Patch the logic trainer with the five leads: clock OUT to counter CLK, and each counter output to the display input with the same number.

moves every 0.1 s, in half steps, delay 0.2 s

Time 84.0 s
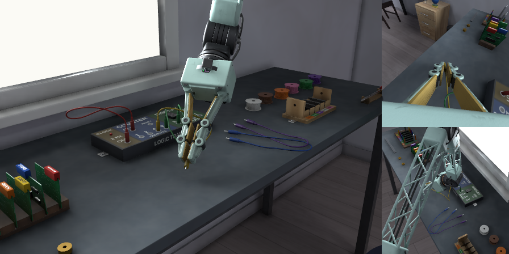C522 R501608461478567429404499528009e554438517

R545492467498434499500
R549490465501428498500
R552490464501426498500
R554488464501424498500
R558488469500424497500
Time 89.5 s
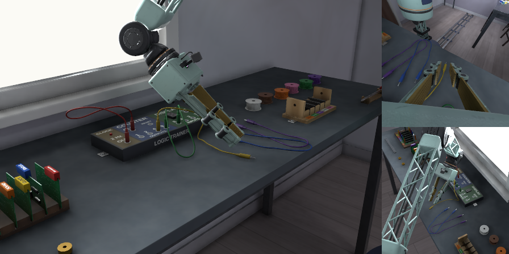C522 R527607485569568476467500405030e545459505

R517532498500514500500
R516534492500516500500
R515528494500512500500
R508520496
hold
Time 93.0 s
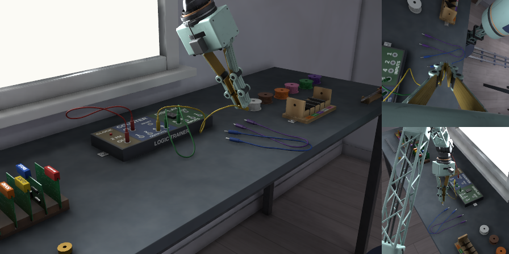C522 R532587507542591504574469440009e567415506

R445480556458496523500
R442486553458500528500
R443494549457506532500
R445500543457510535500
R448508536458510536500
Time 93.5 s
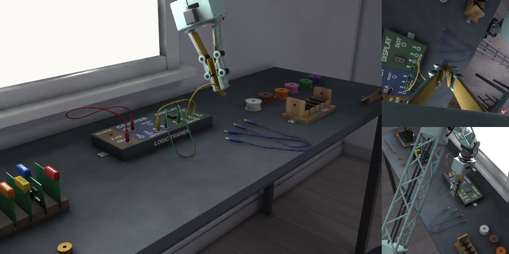C522 R520582521526594477584466457009e572412527

R453514529462512538500
R458522523467512538500
R466526517474512538500
R473532509481510536500
R478536505488508534500
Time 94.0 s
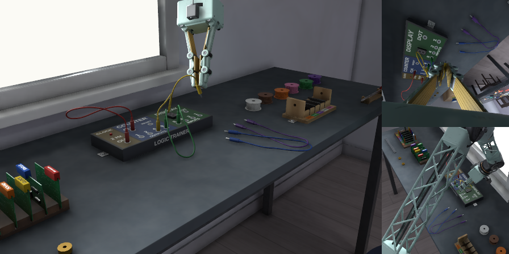C522 R506584531494583445589480460009e575418553

R483538502496504525500
R487538497499500517500
R491536495501498508500
R494532498
R496524499
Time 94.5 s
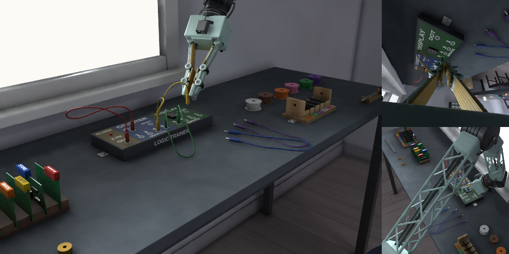C522 R501594533472573438591500458009e573426562

R498516499
R501508498
R501504498
R500502500500500497500
hold
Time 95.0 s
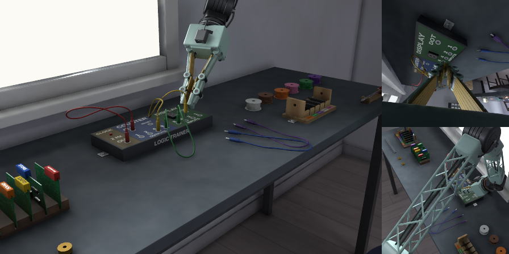C522 R500600532471573438591501458009e570431563

R500500500
hold
hold
hold
R500506500
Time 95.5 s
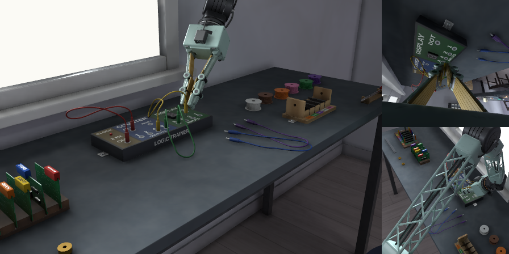C522 R500600532472573438591500458009e570431563

R500512500
R500514500
R500512500
R499510502
R499510502
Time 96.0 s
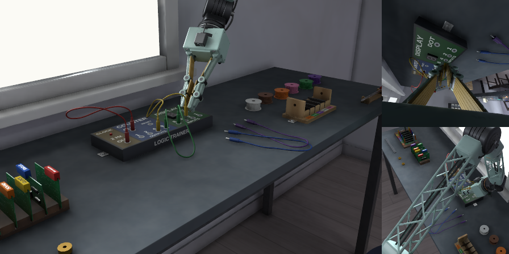C522 R500602532472573438591500459009e569433564

hold
R500504500
R500504500502500501500
hold
hold
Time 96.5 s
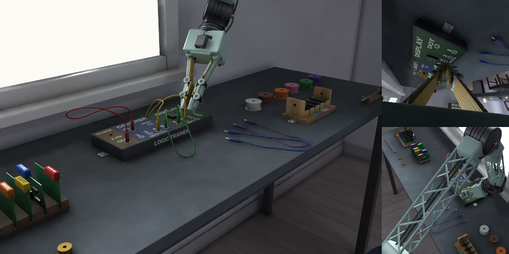C522 R500603533471573438591500459009e568434564

R500508500
R500516500
R500520500
R500522500
R500524500
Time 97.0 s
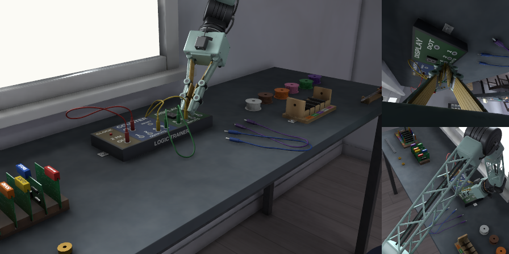C522 R500605533471573438591500459009e568435564

R500524500
R500518500
R500520500
hold
hold
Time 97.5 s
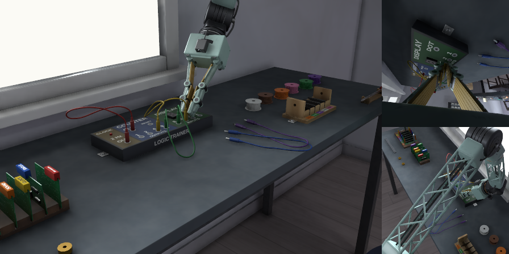C522 R500606533471572437591501459009e567438566

R500512500
R500504500
R500500500
R500498500
R500496500
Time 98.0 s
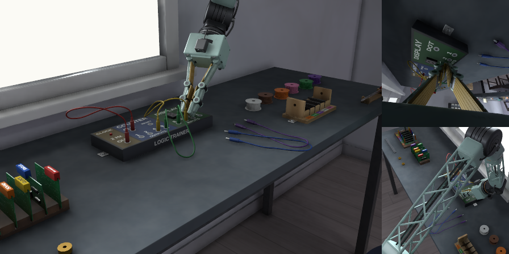C522 R500606533471573438591500458009e567437565

hold
hold
R500500500
hold
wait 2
R500500500500500500511
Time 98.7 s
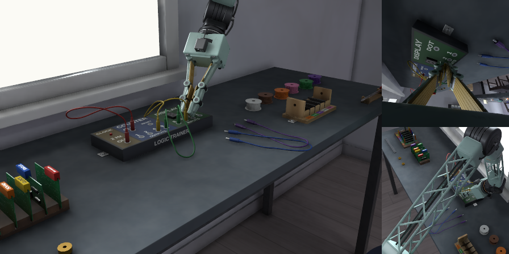C522 R500606532471573438591500458009e568436564

hold
hold
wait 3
R502480501
R502460501500500503500
R499440502502500504500
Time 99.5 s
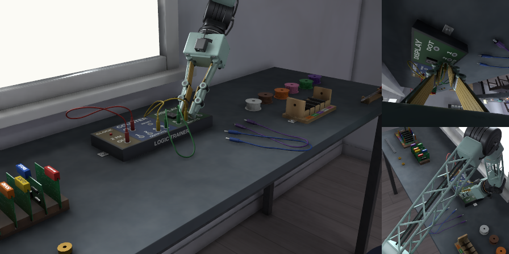C522 R500606532472573438591500458021e568435564

R494432501505498504500
R491428498514490501500
R488432498525482497500
R485442496536476493500
R487448497542474492500
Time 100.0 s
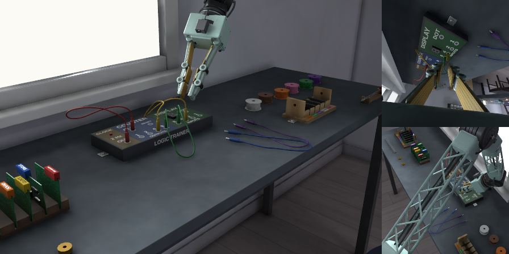C522 R499590533471576442592505461021e574422559

R489456494545474492500
R489462494545476492500
R492468494546478493500
R496472492545478495500
R500476490544480497500
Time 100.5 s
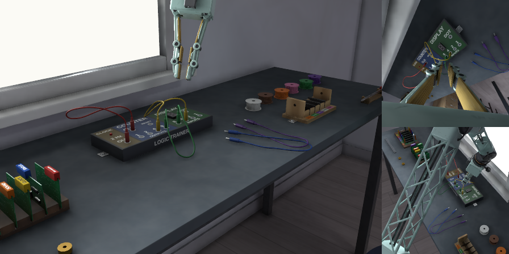C522 R496577532486593467598509485021e579406539

R500482490544480497500
R507488488542478495500
R509492489544478497500
R512494489542478498500
R514498486542478498500
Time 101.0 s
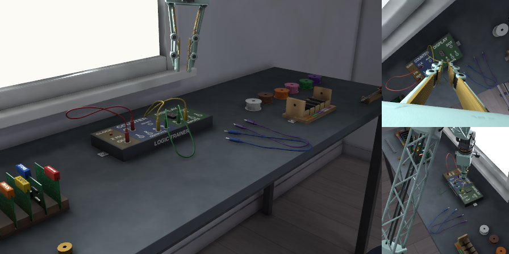C522 R496571529493600502599507508021e581399518

R520504488544478497500
R521508486544478497500
R524510486542476498500
R527514486543474501500
R530516488543472501500
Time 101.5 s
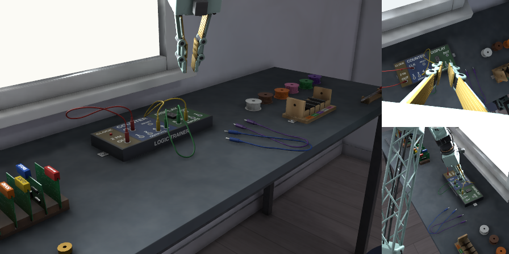C522 R501570526491593536595497530021e581399498

R531518487543472501500
R533522488542470502500
R536526487539466506500
R537528492533464506500
R538528494531462507500
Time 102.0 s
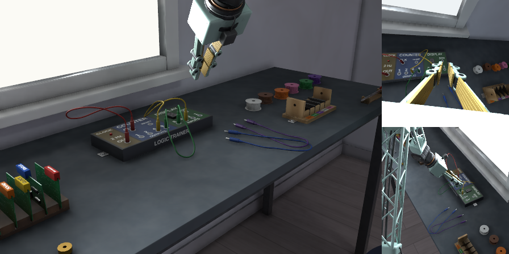C522 R509574522477574563585483551021e577405479

R539530496524462509500
R538532497515464510500
R538534500508464512500
R537536504497466513500
R536538506486470514500
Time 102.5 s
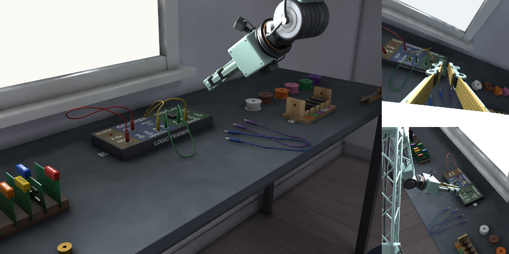C522 R520583520446555564562475574020e568420468

R535540510479474514500
R534548509474480513500
R530552511474486510500
R522554507482492503500
R513554506491496498500
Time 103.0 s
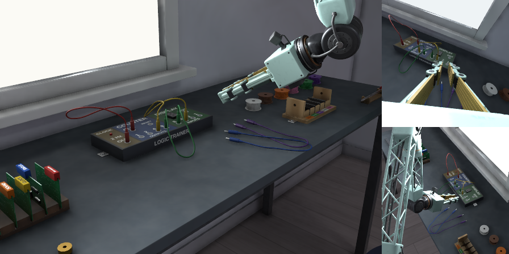C522 R529593521427554542546493589020e557434480

R507544503
R503532502500500497500
R503518500
R502510501500500497500
hold
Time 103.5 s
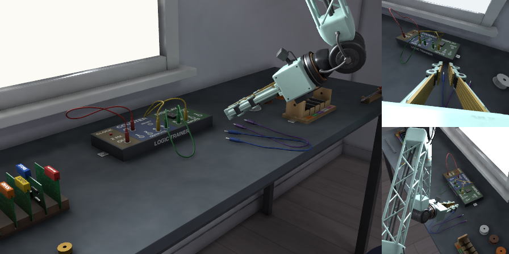C522 R533605522425556535542501591021e549449488

hold
hold
R502512497500500500506
R507526495
R511538493
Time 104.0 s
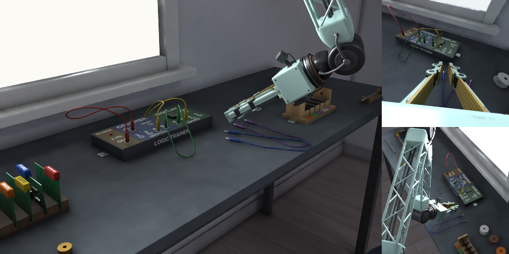C522 R533606522426557534542501591020e549449488

R515540494
R512534494
R508524496
R504512498
hold
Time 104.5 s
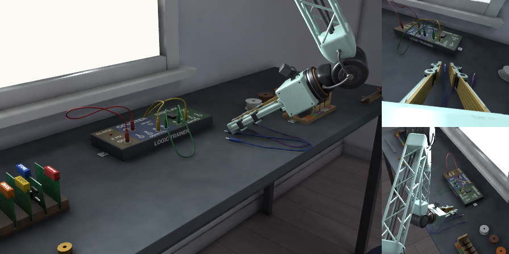C522 R536616520426557534542501591027e544463485

hold
hold
hold
R502502501500500500473
hold
hold
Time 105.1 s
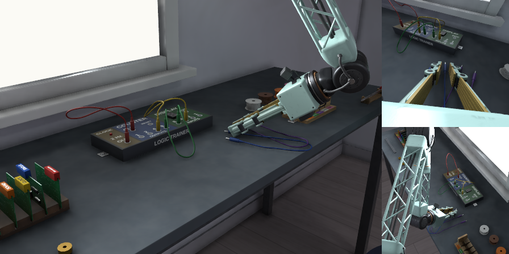C522 R536616520425557535542500591026e544464484

hold
hold
hold
hold
hold
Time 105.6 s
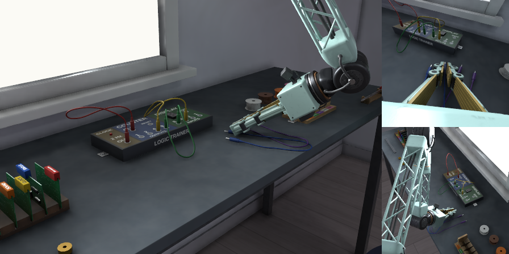C522 R537616520425557535542500591009e544464484

R504486501
R513472506500500497500
R524472509
R516486505
hold
hold
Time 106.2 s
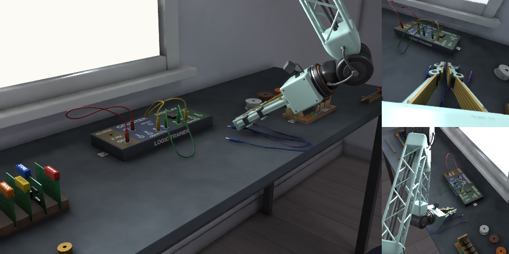C522 R540612521426558534542500591009e545459486

hold
hold
R506498505500510500500
R514494511500520500500
R526492513500528500500
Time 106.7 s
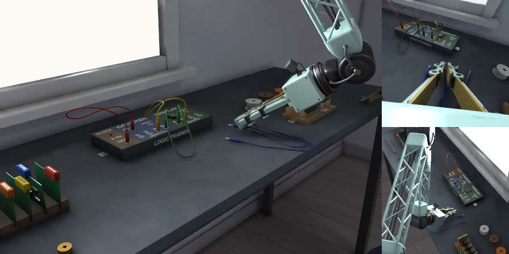C522 R540612522426558535543500590009e546459484

R537494514501532498500
R544498512502534497500
R545502511502534497500
R542508508501528498500
R536516506501522498500
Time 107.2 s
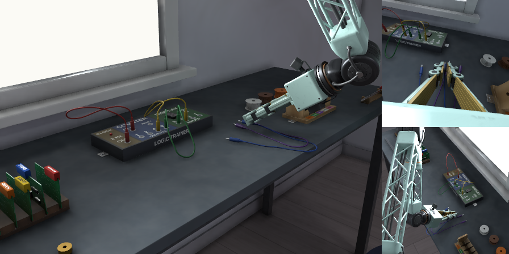C522 R548611525435558550562501579009e549457472

R525522504
R514522501501506498500
R507516501
R503508500
R500504500
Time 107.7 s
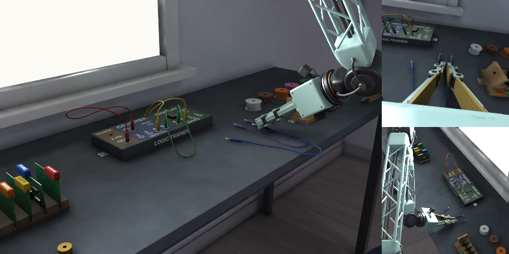C522 R556615526444558560573500568009e550461461

R500502500
hold
hold
R500500500500500500511
hold
hold
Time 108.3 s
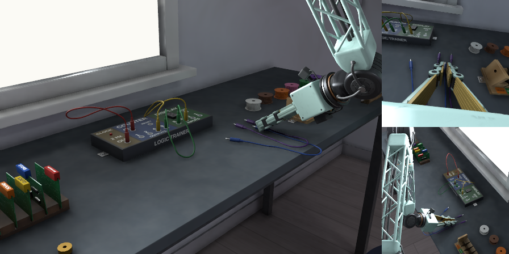C522 R556616526445558560574500568009e549463460

hold
hold
hold
hold
hold
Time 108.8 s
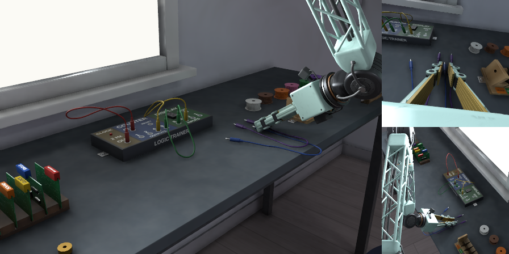C522 R556616526445558560574500568021e549463460

R497466500500500500509
R491434498
R473432496
R453458495
R454492499502500501500
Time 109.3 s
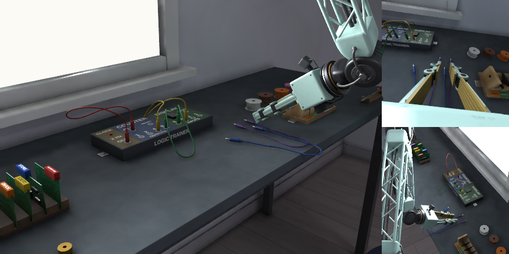C522 R555607526445558560573500568030e552454461

R469516503
R482524503
R493512502
R500502500
R500502500500500500500
